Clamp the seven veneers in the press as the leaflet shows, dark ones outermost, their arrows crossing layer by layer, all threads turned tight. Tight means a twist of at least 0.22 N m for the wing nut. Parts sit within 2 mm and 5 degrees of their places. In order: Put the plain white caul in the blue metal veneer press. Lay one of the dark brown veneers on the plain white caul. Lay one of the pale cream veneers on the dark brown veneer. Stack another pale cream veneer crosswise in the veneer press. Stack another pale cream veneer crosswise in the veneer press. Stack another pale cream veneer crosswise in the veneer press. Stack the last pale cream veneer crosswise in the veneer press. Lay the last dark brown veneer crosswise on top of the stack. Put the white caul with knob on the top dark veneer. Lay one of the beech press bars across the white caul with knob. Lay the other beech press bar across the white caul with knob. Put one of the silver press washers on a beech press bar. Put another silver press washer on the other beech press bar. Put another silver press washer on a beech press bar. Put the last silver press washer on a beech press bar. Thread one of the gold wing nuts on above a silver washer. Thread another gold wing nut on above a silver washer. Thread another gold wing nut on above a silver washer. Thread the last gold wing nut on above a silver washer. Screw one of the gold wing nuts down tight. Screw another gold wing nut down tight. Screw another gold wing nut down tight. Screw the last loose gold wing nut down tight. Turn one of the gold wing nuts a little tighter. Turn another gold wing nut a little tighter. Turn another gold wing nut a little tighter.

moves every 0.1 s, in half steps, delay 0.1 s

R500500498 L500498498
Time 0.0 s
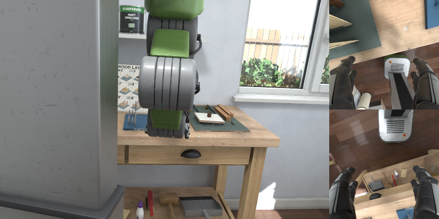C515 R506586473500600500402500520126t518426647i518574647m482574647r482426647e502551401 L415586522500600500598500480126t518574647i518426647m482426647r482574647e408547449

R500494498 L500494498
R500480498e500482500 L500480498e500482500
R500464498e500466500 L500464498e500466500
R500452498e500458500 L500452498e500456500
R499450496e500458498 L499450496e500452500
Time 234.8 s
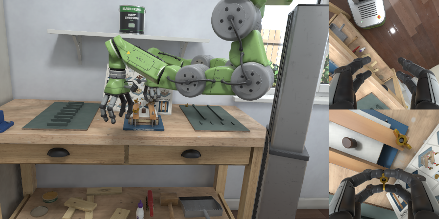C515 R486590595500600500462500593000t519492630i518507630m482507630r482492630e547530548 L458577480500600501443500418060t518538647i518462647m482462646r482538646e523532442

R502500500500606500500
R500500500500580500500
R500500500500538500500
hold
hold
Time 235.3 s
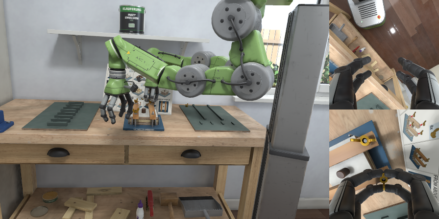C515 R486590595500600500528500596000t519492630i518507630m482507630r482492630e547526548 L458577480500600501443500418060t518538647i518462647m482462646r482538646e523532442

R500500500500500500500
Rt499516488i501473475m501473477r501528478
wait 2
Rt500514490i501476479m501476481r501525482
R502494500t500506496i500488493m500489493r500512494
R504466501t501500500i500499500m500499500r500501500
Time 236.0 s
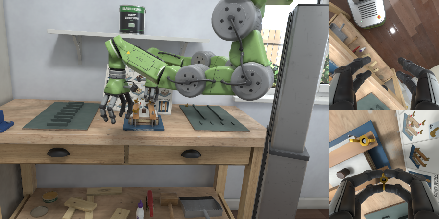C515 R486590595501600500529500596000t518492630i518507630m482507630r482492630e547526548 L458577480500600501443500418060t518538647i518462647m482462646r482538646e523532442

R517436505500492500500t500499500i500501500m500501500r500499500
R560434518500474502500t500498499i500502499m500502499r500498498
R606466526500460502500t500497499i500506500m500506500r500497499
R626494532500452500500t500491500i500511500m500511500r500491500
R628510536500450498500t500491501i500512501m500511501r500490501
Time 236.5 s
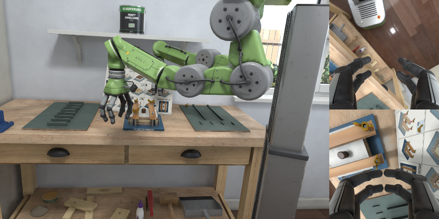C515 R498580599499600500513500599003t518489630i518508630m482509630r482490630e555523546 L458577480500600501443501418060t518538647i518462647m482462646r482538646e523532442

R626518536498450498500
R622522537500448498500
R617524550502446498500
R605524566500444498500m500501500
R577524590500444498500
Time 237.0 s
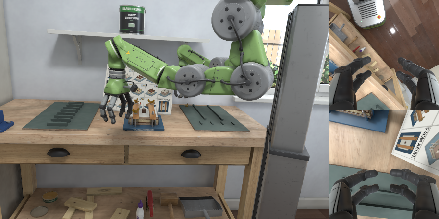C515 R534586613499600500461500592024t518480631i518520631m482519631r482480631e569533546 L458577480500600501443501418060t518538647i518462647m482462646r482538646e523532442

R547524613502444498500
R523522626502446500500
R511520628502450500500
R509520626504452499500
R506524615506454501500
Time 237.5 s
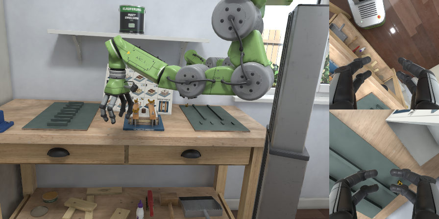C515 R542592641500600497425502566024t518480631i518520631m482520631r482480631e565532569 L458577480500600501443500418060t518538647i518462647m482462646r482538646e523532442

R506538576506468501500
R504548536506484501500
R504542511
R502528502504496499500
R502514500
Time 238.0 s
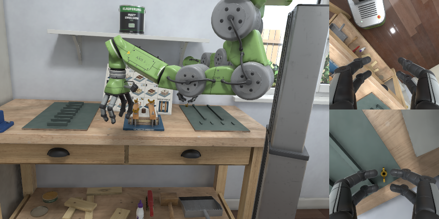C515 R543603660500600498411500546024t518480631i518520631m482520631r482480631e563529586 L458576480500600501443500418060t518538647i518462647m482462646r482538646e523532442

hold
Re503540491
Re503540491
hold
hold
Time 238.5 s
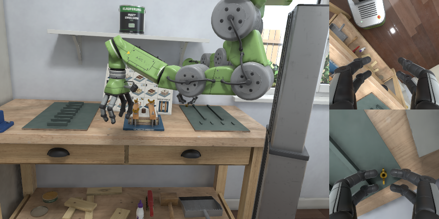C515 R543605660500600499411500545024t518480631i518520631m482520631r482480631e563529586 L458577480500600500443500418060t518538647i518462647m482462646r482538646e523532442

hold
R499498496
R499496494
hold
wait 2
R501506496t501505500i500495500m500495500r500505500
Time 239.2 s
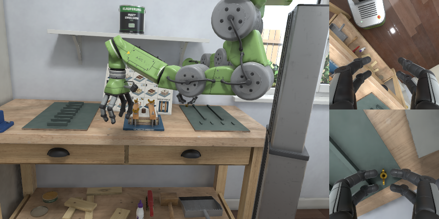C515 R543605659500600500411500545024t518480631i518520631m482520631r482480631e563530586 L458577480500600500443500418060t518538647i518462647m482462646r482538646e523532442

R503514495502500502500
R504516497t500505500i500495500m500495500r500505500
R502514498t500503500i500494500m500495500r500506500
R502508498t500503500i500495500m500495500r500505500
R501502496500500500500t500503500i500494500m500495500r500506500
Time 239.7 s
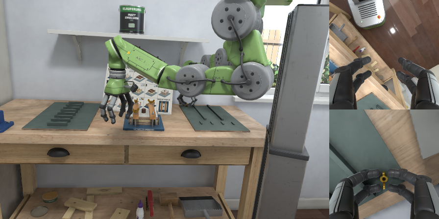C515 R543609659500600500411500545012t518486631i518513631m482514631r482487631e563531586 L458577480500600500443500418060t518538647i518462647m482462646r482538646e523532442

Rt500503500i500494500m500495500r500506500
Rt500504500i500494500m500495500r500506500
Rt500504500i500495500m500495500r500505500
Rt500500499i500499499m500499499r500502499
Rt500506495i500488492m500488492r500512491
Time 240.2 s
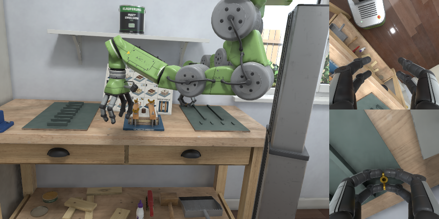C515 R543609659500600500411500545001t518490632i518507632m482509632r482492632e563531586 L458577480500600500443500418060t518538647i518462647m482462646r482538646e523532442

Rt500514489i500478482m500478483r500522482
Rt500519485i500473476m500472476r500528475
Rt500517487m500473477
R502494498
R502480498
